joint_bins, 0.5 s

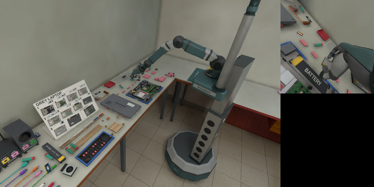R joints -21 66 75 2 -1, 699 261 896, 1 -1 -100, 93 38 0, 18, tips 17 23 107, 17 69 108, 6 44 66. Torso joints 771. Base. Camera -309 1235 1737, 56 -59 -58, -70 -71 5

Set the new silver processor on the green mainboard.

128 128 128 128 128 41 128 128 128 128 128 128 128 128 128 128 48 132 106
